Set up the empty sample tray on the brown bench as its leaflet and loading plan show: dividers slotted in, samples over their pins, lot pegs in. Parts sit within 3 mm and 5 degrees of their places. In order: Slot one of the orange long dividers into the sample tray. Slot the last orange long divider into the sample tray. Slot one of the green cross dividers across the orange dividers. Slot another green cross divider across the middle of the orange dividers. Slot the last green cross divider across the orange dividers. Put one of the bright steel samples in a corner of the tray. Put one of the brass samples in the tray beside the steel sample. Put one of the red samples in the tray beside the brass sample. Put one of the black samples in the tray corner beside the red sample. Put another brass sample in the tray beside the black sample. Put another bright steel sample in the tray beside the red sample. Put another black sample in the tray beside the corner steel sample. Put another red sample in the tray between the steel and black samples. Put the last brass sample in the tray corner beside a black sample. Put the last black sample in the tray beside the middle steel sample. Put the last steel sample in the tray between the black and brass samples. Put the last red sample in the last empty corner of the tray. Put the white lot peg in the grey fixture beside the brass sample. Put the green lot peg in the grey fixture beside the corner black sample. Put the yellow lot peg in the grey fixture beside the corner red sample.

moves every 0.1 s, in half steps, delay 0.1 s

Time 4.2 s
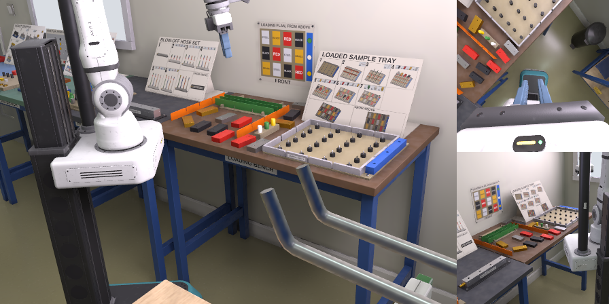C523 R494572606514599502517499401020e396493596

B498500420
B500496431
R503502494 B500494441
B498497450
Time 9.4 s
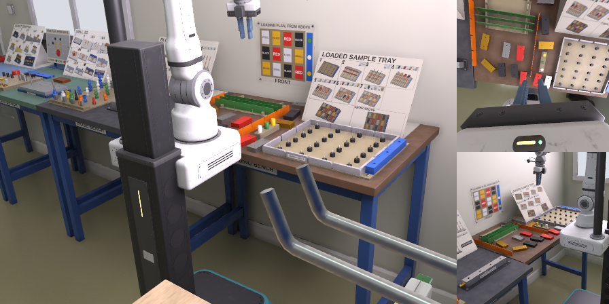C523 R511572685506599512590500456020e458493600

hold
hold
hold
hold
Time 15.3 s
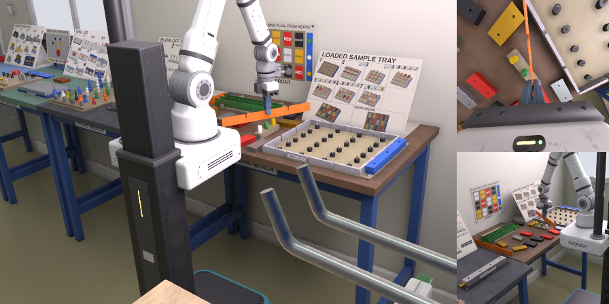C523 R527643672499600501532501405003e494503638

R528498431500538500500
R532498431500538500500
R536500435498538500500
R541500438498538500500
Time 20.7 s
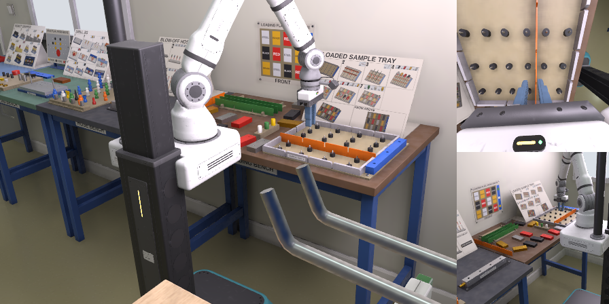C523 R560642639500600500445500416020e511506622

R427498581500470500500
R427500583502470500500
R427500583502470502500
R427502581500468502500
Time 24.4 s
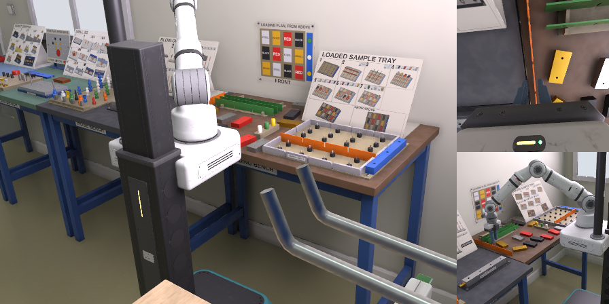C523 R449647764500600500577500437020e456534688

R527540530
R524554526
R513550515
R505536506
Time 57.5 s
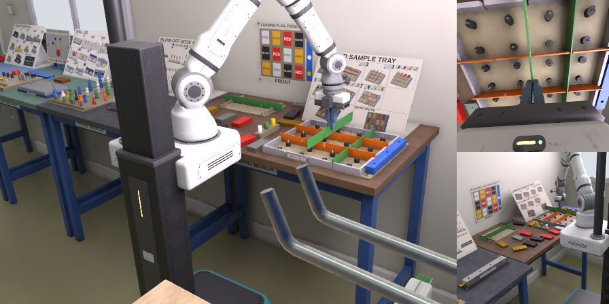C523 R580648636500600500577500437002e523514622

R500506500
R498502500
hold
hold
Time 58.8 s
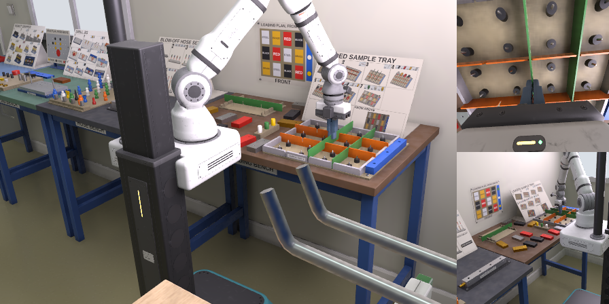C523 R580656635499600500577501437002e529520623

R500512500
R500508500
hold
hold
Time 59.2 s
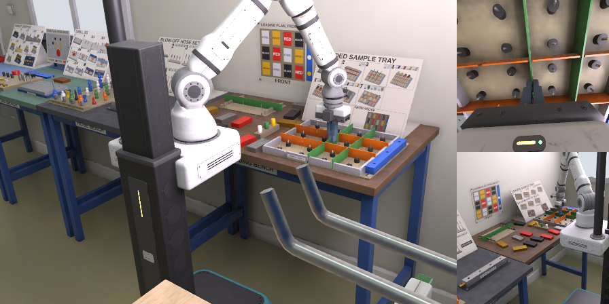C523 R580659635499600500577501437002e531521624

R502500500
hold
R500500500
hold
R500500500500500500518
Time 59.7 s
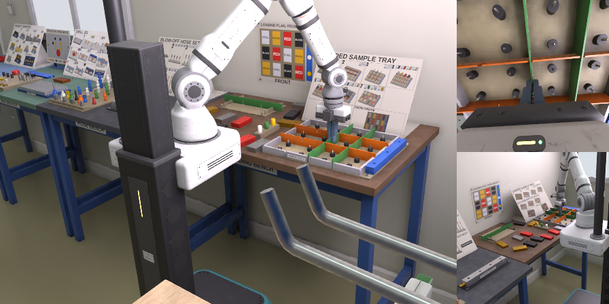C523 R581659636499600500577501437002e531521624

hold
hold
hold
hold
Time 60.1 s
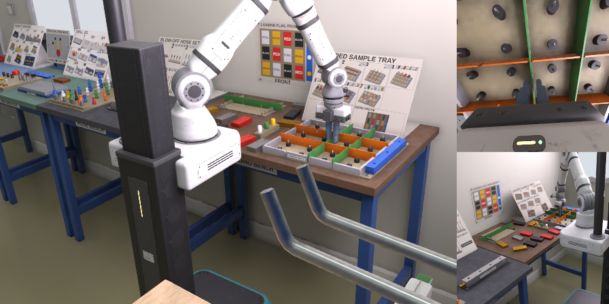C523 R581659636499600500577501437014e531521624

hold
hold
R498490500
R498476500
R495450508
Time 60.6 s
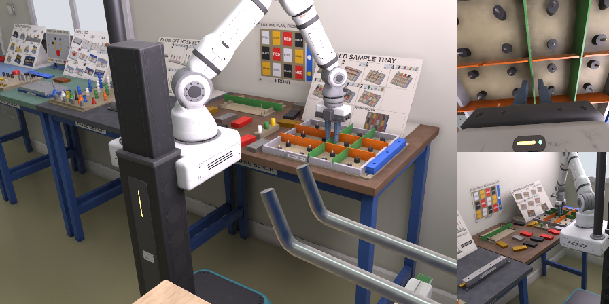C523 R580659636499600500577501437020e530521624

R490428521500496500500
R480428546500486500500
R472446569500476500500
R469468581500468500500
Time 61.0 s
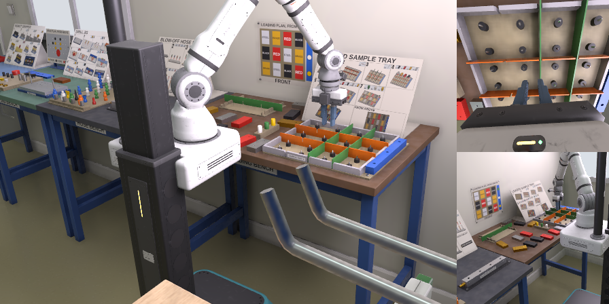C523 R577644643500600500582500442020e521514624

R469482581500464502500
R469492579500464502500
R469498579500464500500
R469500581500462500500
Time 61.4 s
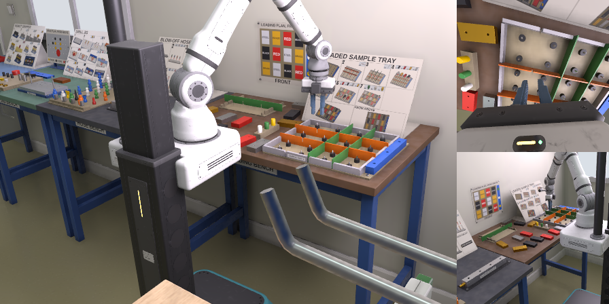C523 R571641660499600500594501465020e515511632

R469500581500462500500
R469500581502464500500
R469498581502464500500
R469498579500464500500
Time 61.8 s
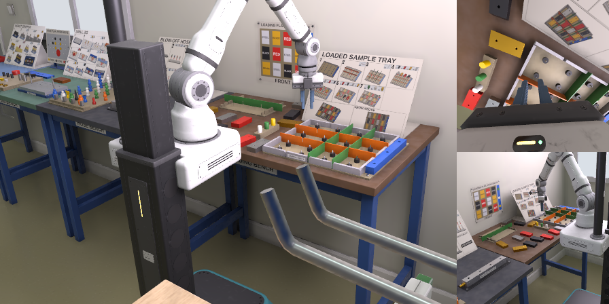C523 R564641678500600500600500493020e512512641

R469500579500464500500
R469500581502462500500
R469500581502462500500
R467500579500464500500
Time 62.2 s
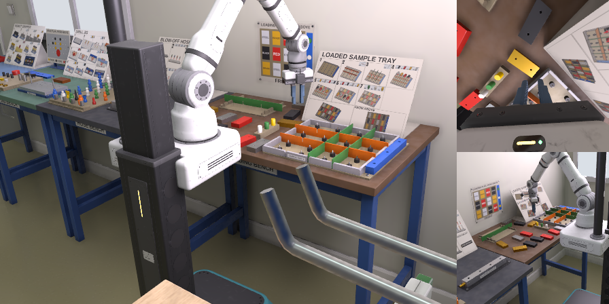C523 R558641696500600500598500521020e509515649

R469500581500464500500
R469498581502464500500
R469498579500464502500
R469498581500464500500
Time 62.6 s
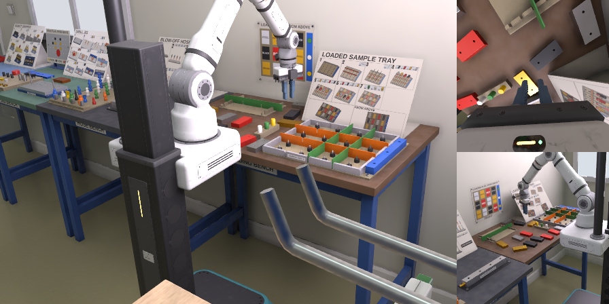C523 R551641713500600499589500546020e506518658

R469500581502464500500
R469500581502464500500
R467502583500464500500
R467504583500470500500
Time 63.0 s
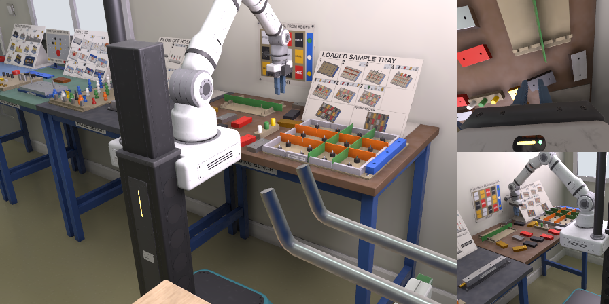C523 R544641731500600500573500569020e503524667

R469506583502480500500
R474510569
R480516550
R488518529500500500500
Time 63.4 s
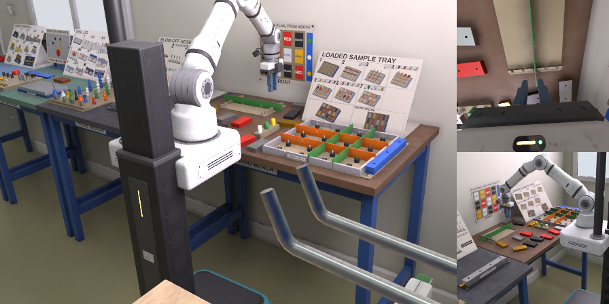C523 R538643747501600500563500577020e500531677

R495516510
R498512502
R500506500
hold
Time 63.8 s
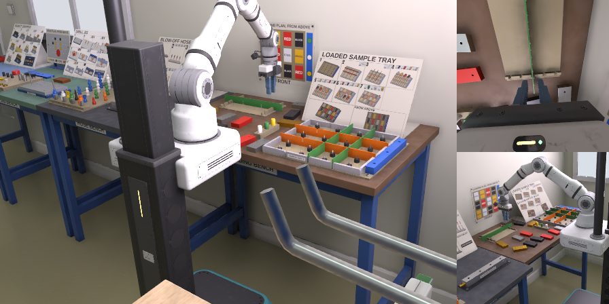C523 R537646749501600499564500577020e500535680

hold
R487502509
R470506523
R451508538
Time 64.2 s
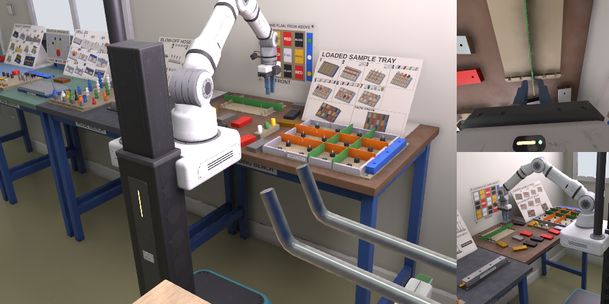C523 R535646751500600500563500577020e500535681

R440510547500500502500
R434514552
R436522550
R449536539502500500500
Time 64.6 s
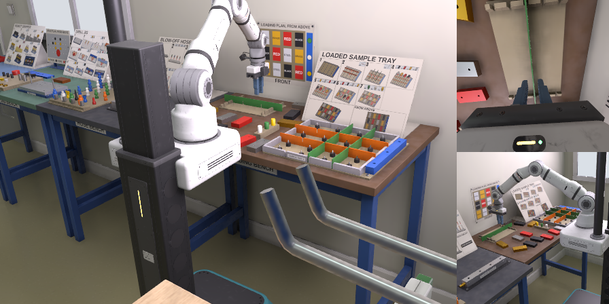C523 R522649761500600499563501577020e494540686

R468546525
R485542513
R496532504
R500518500
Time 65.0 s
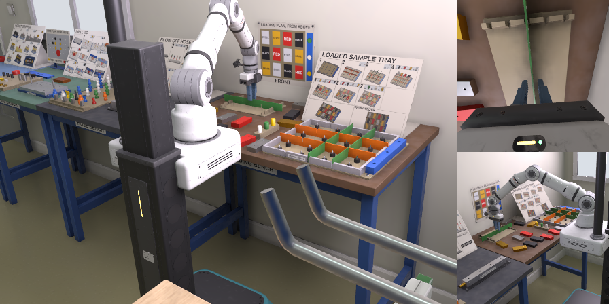C523 R516657766500600500563500577020e491547692

R500508500
hold
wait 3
R500500500500500500480
hold
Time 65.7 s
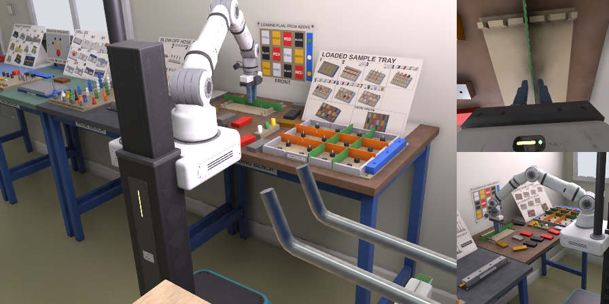C523 R516660766500600500563500577020e491548692

hold
hold
hold
hold
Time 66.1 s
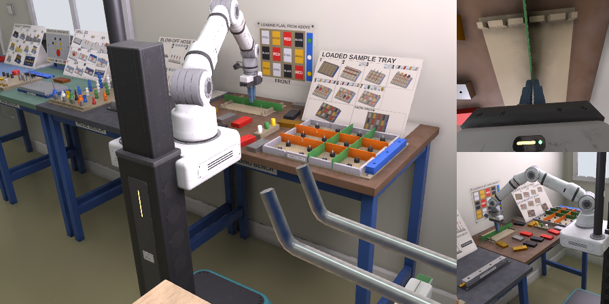C523 R516660766500600500563500577003e491548692

R500496498
R500480498
R500460496
R496438478500502500500
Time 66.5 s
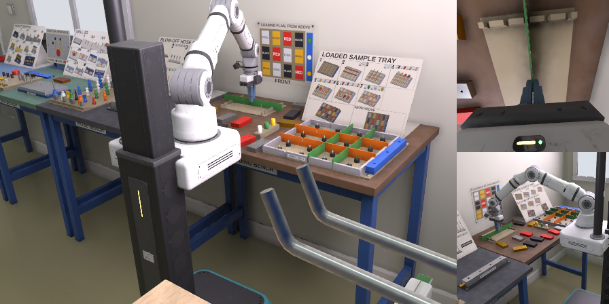C523 R516659766500600500563500577002e491547692

R494428454500506500500
R492440426500514500500
R488462405500522500500
R487482395498530500500
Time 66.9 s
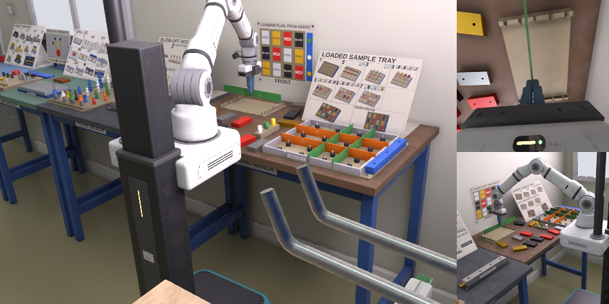C523 R515646757500600501567499574002e489533683

R487492393498536500500
R487498393498538502500
R487500393500538502500
R487500393500538500500
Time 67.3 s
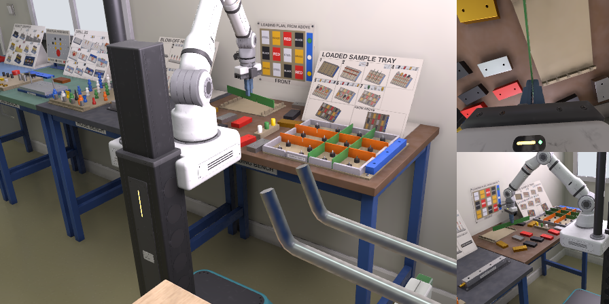C523 R512643734500600501584500555002e487519670

R487500393498538500500
R491500394498538500500
R497500394498536500500
R503498393498536500500
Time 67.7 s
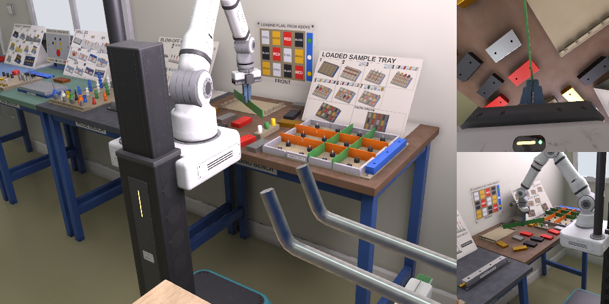C523 R510643714500600501595500532002e486510658

R511498395498538500500
R521500396500538500500
R529500397500538500500
R540500402498536500500
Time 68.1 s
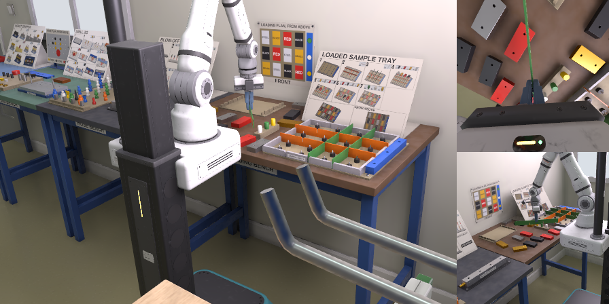C523 R512643689500600501600500500002e486504646

R552500409498536500500
R563500416498538500500
R574500423498538500500
R582498433498536498500
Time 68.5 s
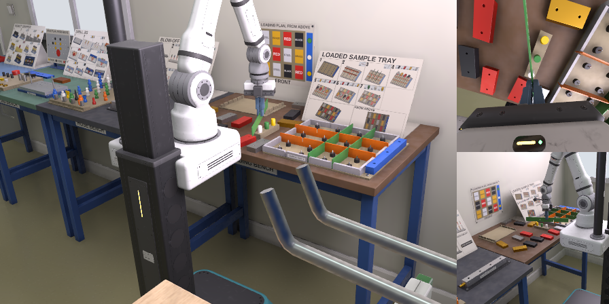C523 R522643668499600501596501472002e491501636

R591498444498536498500
R598500455498536500500
R603502465500534500500
R602504473500524498500
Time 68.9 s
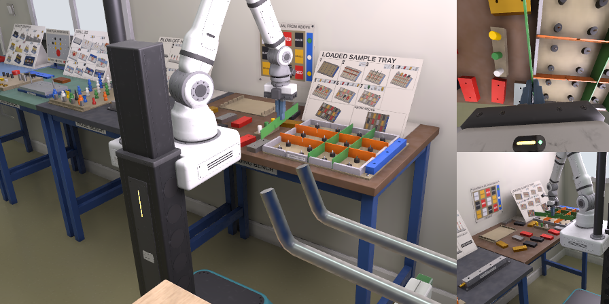C523 R540643656499600500585501447002e500503630

R594508478500514498500
R575514481
R553520487
R528520494498500498500
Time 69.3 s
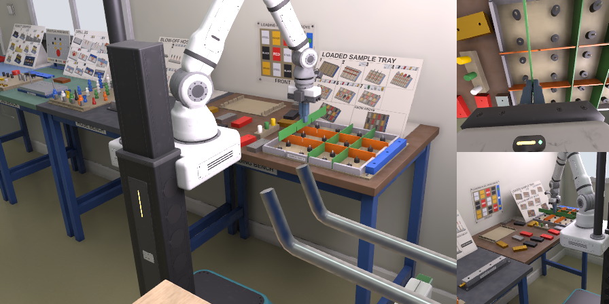C523 R560645650499600501577501437002e511508629

R510518499
R502510502
R500504502
hold
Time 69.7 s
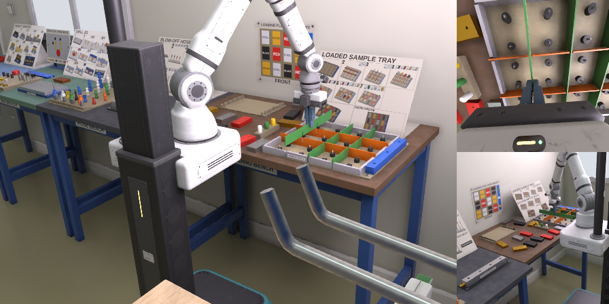C523 R563649649500600500577500437002e516511630

hold
hold
R500508500
R500518500502500502500
R502524502
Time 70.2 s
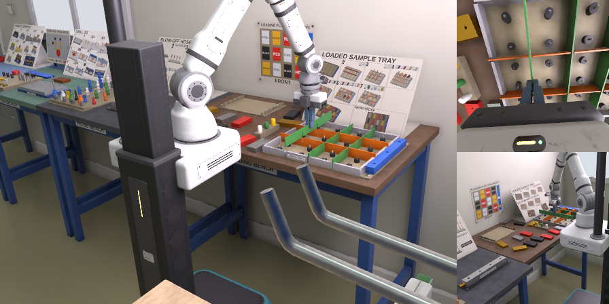C523 R563650649500600500577500437002e516512630

R502524500
R500524500
R500522500
R500522500
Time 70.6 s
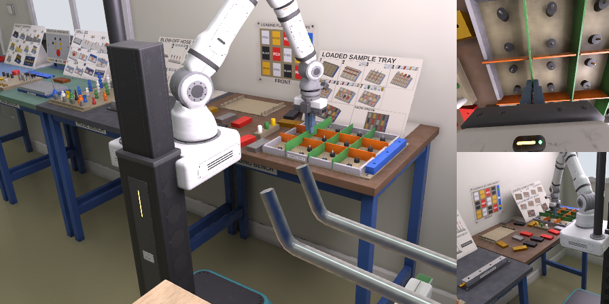C523 R563655649499600501577501437002e520515631

R500520500
R500514500
R500506500
hold
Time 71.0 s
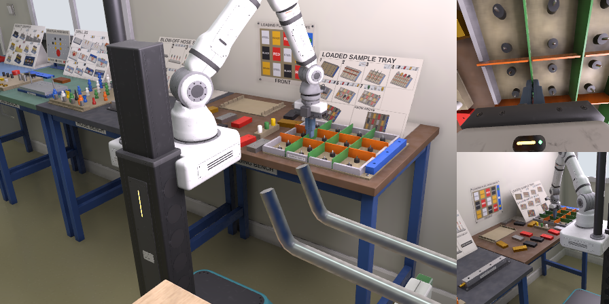C523 R563659649499600501577501437002e523517632

hold
R500500500
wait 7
R500500500500500500540
R500500500500500500540
R500500500500500500540
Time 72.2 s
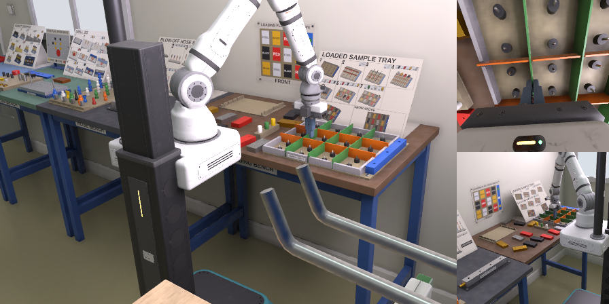C523 R563659650499600501577501437002e523517632

R500500500500500500540
R500500500500500500534
hold
hold
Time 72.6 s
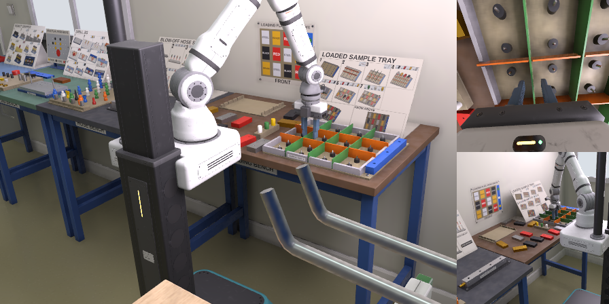C523 R563659650499600501577501437038e523517632

hold
R500494500
R500482498
R492466503
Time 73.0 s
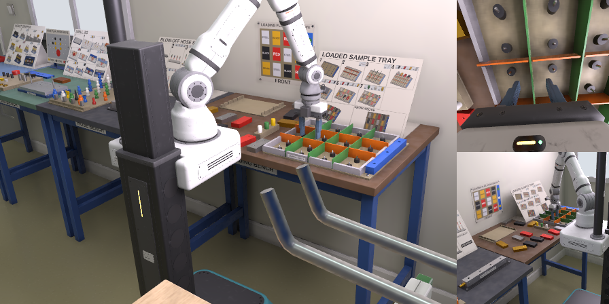C523 R563659650499600501577501437054e523517632

R472456525
R450456549500502500500
R433468566
R426484573500502500500
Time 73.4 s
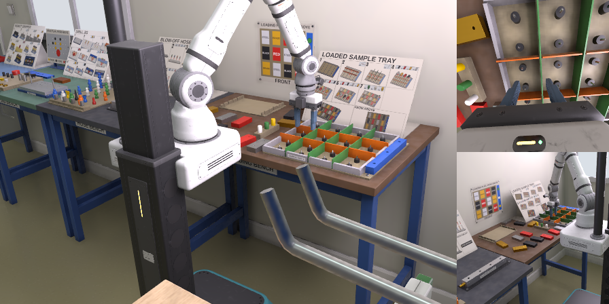C523 R558651655500600501577501436054e514511633

R422494577500504500500
R421498579
R421500579500504502500
R423500579
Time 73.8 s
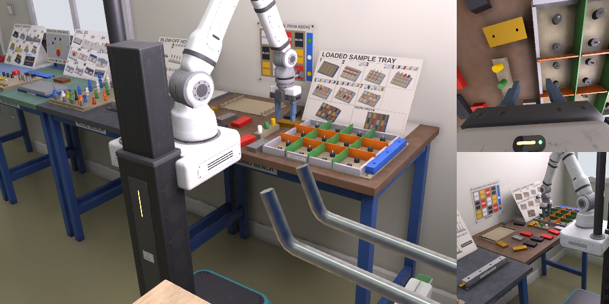C523 R542648671500600500576500435054e504508641

R423500579502504500500
R421500579502504500500
R421500579
R423500579500502502500
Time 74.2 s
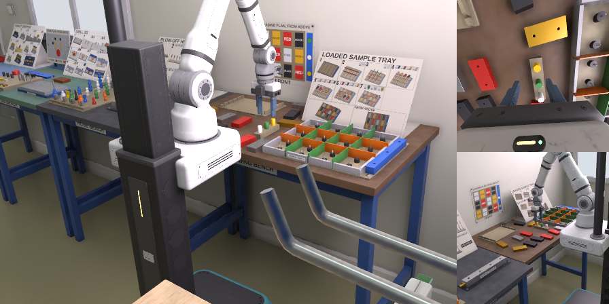C523 R527648686500600500574500433054e495509650

R423500579500504502500
R421500579502504500500
R421502579502504500500
R423502579
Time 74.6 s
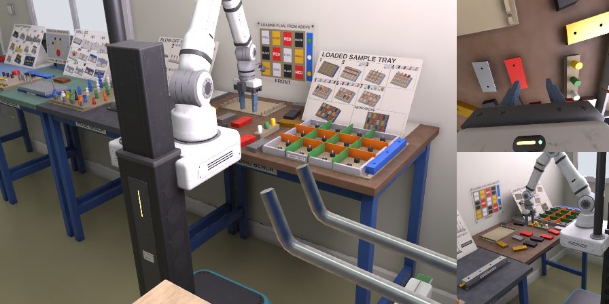C523 R508648705501600500572499431054e486510659

R426506577500502502500
R434510568500502502500
R448516553
R463518535
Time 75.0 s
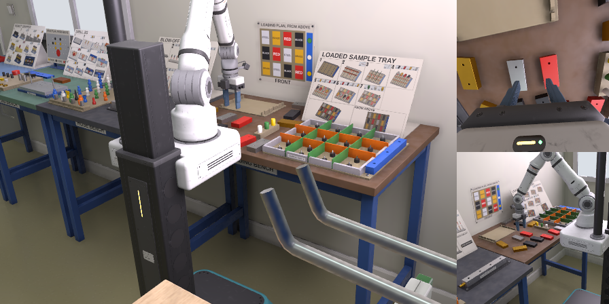C523 R492650722500600500571499430054e478515668

R481520518
R495518506
R500512500
R500504500
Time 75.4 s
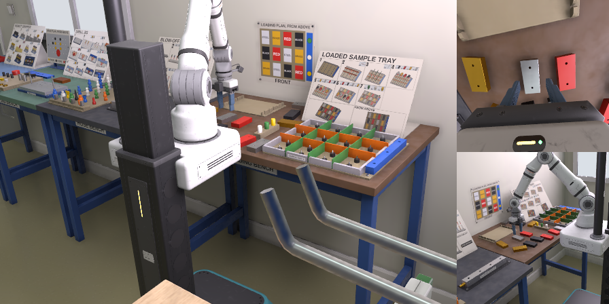C523 R487654726500600500571500429054e476518673

hold
hold
R496514502
R494528503
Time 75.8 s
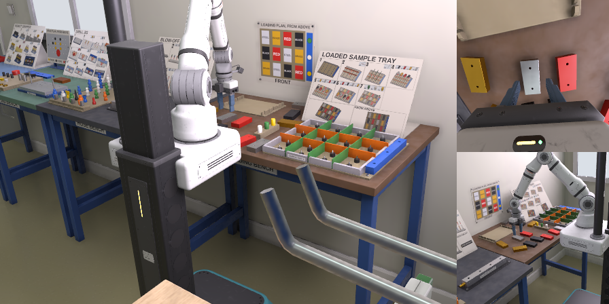C523 R487655727500600500571500430054e476519673

R494540503
R496540502
R498534500
R500524500
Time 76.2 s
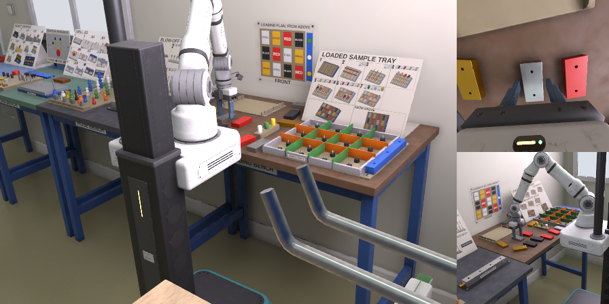C523 R486663727500600500571500429054e476523678

R500514500
R500506500
hold
hold
